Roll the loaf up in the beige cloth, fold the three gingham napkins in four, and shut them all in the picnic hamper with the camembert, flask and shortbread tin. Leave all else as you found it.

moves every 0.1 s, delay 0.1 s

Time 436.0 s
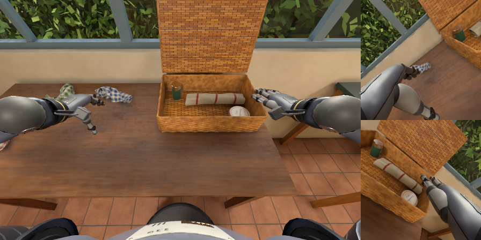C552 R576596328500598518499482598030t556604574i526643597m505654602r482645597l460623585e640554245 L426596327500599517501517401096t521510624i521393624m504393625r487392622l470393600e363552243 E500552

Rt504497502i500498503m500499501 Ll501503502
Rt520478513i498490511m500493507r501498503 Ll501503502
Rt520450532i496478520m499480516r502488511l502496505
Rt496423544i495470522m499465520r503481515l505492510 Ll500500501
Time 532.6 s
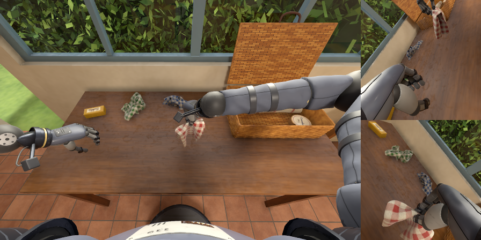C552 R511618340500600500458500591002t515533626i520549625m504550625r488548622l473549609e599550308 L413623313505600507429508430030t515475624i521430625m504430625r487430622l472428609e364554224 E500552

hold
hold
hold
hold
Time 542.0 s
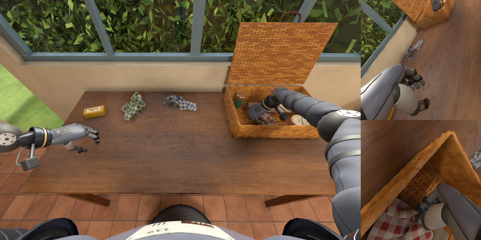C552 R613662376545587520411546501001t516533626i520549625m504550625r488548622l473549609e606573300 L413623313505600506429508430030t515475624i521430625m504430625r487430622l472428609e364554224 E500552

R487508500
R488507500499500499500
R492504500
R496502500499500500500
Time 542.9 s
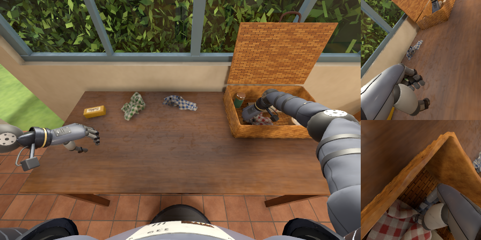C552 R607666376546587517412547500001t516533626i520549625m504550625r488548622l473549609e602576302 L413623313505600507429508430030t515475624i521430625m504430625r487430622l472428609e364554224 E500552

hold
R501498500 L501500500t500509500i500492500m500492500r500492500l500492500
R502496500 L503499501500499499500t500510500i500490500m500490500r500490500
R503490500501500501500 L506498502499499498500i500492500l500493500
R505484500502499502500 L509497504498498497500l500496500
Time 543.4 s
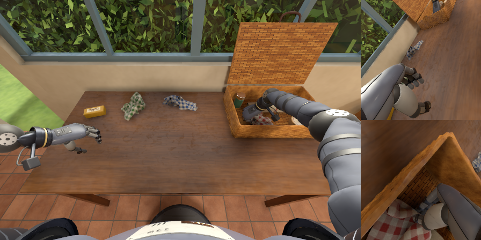C552 R608665376546587517412547500001t516533626i520549625m504550625r488548622l473549609e602575302 L413623313506600506430509429046t515483624i521422626m504422625r487422622l472421609e364554224 E500552

R507480499502499502500 L511496505498497497500l500498500
R508479499502499502500e515483492 L512495505498497497500
R508477500503499502500 L512495505498497497500
R507477499502499502500 L513496505498497496500
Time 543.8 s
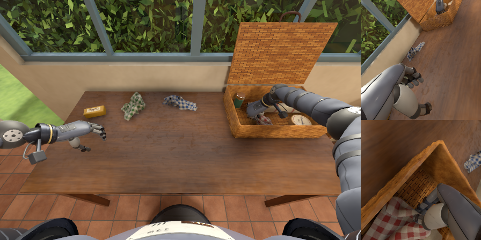C552 R610657376544588521411545500001t516533626i520549625m504550625r488548622l473549609e608570299 L417621315510599504433510427050t515485624i521421626m504420625r487420622l472418609e363553228 E500552

R506475499501499502500 L513496505498497496500
R505472499501500502500 L512495505498497497500
R503468499501501503500 L512495506498497497500
R502465499501502503500 L513496505498496496500
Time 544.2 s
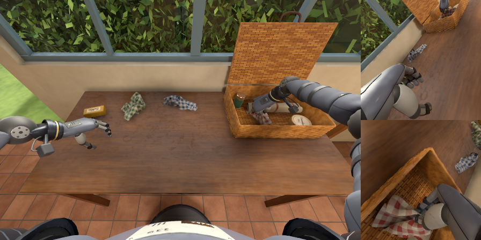C552 R613646376541588524409542501001t516533626i520549625m504550625r488548622l473549609e614563295 L423619317515599501437511423050t515485624i521421626m504420625r487420622l472418609e363553232 E500552

R501463499500502503500e509480493 L513496505498496496500
R500463499500502503500 L512496505498497496500
R500462499500502503500 L512495506498497497500
R500463499500502503500 L512495506498497497500
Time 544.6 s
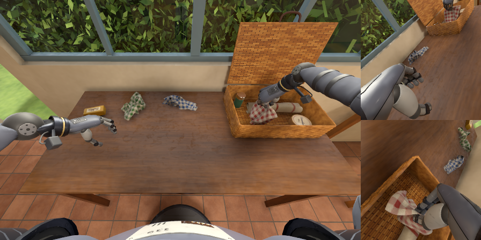C552 R613630375538590523408538504001t516533626i520549625m504550625r488548622l473549609e619555292 L429617319521598499441512420050t515485624i521421626m504420625r487420622l472418609e363553236 E500552

R500463499500502503500 L512495505498497496500
R500463499500502503500 L512496505498497496500
R500463499500503503500e503485496 L512496505498497497500
R498466498499503503500e502485495 L513496505498497497500
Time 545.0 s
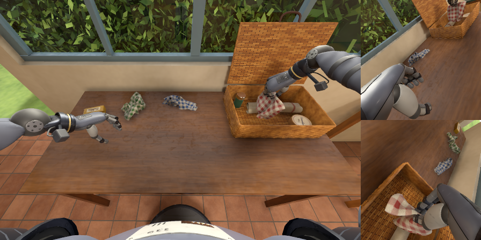C552 R613612375534591523406533507001t516533626i520549625m504550625r488548622l473549609e621550289 L435615322526596497446512416050t515485624i521421626m504420625r487420622l472418609e363553241 E500552

R491475496499505504500e503488495 L513495506498496496500
R483484494499508505500 L512496505498496496500
R478492491499510506500 L512496505498497496500
R475496490499511506500 L513496505498497497500
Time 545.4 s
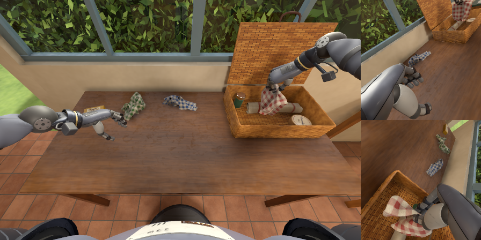C552 R608603373530594518405527516001t516533626i520549625m504550625r488548622l473549609e623545286 L440613324532595495452512413050t515485624i521421626m504420625r487420622l472418609e363553245 E500552

R474499490498511506500 L512495505498497497500
R473499490498511507500 L512495505498497496500
R473498490499512507500 L512496506498497496500
R473498490499512507500 L512496506498497497500
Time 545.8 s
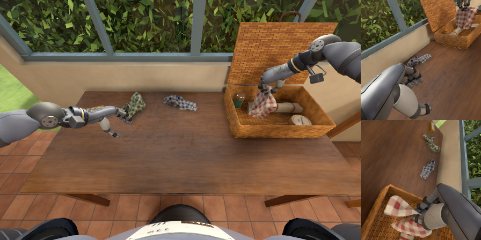C552 R596602368524597511407519531001t515533626i520549625m504550625r488548622l473549609e626545282 L446611326537593493456511411050t515485624i521421626m504420625r487420622l472418609e364553250 E500552

R473498490499511506500e504496493 L513495505499496497500
R473498489499511506500 L513496505499496496500
R473498489498511507500 L512496505498497496500
R474499489498512507500 L511496505498497497500
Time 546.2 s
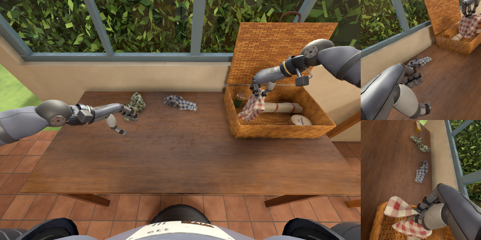C552 R584602363516598507412511546001t515533626i520549625m504550625r488548622l473549609e628544279 L452610329542590493461511408050t515485624i521421626m504420625r487420622l472418609e365553255 E500552

R474499490499512507500 L512495505498497497500
R474499490499511507500 L513496505498497496500
R473498489499511506500 L513496505498497496500
R473498489498512506500e501494497 L512496505498497496500
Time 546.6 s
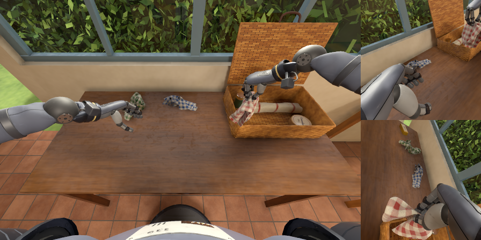C552 R572601359507600502421504561001t515533626i520549625m504550625r488548622l473549609e629544277 L457608331547588492466510406050t515485624i521421626m504420625r487420622l472418609e366553260 E500552

R474499490498512506500 L512495505498496497500e504498512
R475501491499511506500 L512496506498496497500e504497512
R477503492499512505500 L513496506498497496500e504497512
R478504493499512505500 L512496505498497496500e504499512
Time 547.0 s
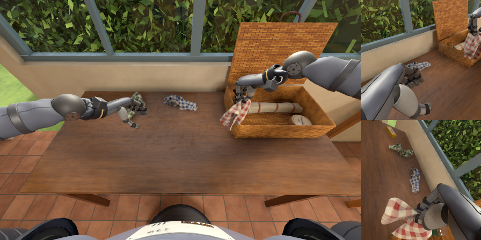C552 R561601354499600500432499573001t515533626i520549625m504550625r488548622l473549609e629542277 L463606334552585492471509405050t515485624i521421626m504420625r487420622l472418609e368552265 E500552

R478505493498512505500e499500503 L512495505498497497500e504501510
R478506493498513504500e495497508 L512496505498497497500
R478505494498513504500 L512496505498497496500
R478505494499512504500 L512496505498496496500
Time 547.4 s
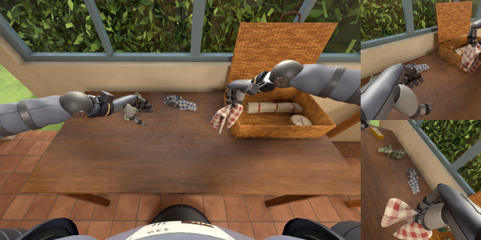C552 R551604351492600498447498585001t515533626i520549625m504550625r488548622l473549609e628541279 L468604336557582492476507403050t515485624i521421626m504420625r487420622l472418609e370553270 E500552

R479506493499513504500 L512496505498496497500
R479506493498513504500 L513496505498497497500
R479505493498513504500 L513496505498497496500
R478505493498512504500 L512496505498497496500
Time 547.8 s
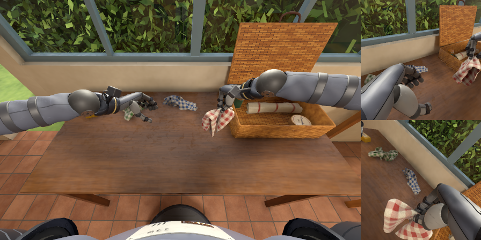C552 R542606349486599498464497593001t515533625i520549625m504550625r488548622l473549609e625542283 L474602338561579492481505402050t515485624i521421626m504420625r487420622l472418609e372554274 E500552

R478505493499512504500e488503515 L512495505498497496500
R478506493499513504500e487502516 L512496505498496497500
R479505493498513504500 L513496505498496497500
R479505493498512504500 L513496505498497496500
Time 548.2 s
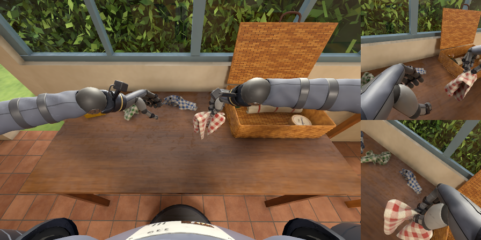C552 R532608346480598499482498598001t515533625i520549625m504550625r488548622l473549609e620543290 L480600340566575493487503401050t515485624i521421626m504420625r487420622l472418609e375555279 E500552

R480505493498511504500 L512496505498497496500
R482505494499510504500 L510496504499497497500
R488503496499507502500 L506498502
R494502498499504501500 L503499501500499499500
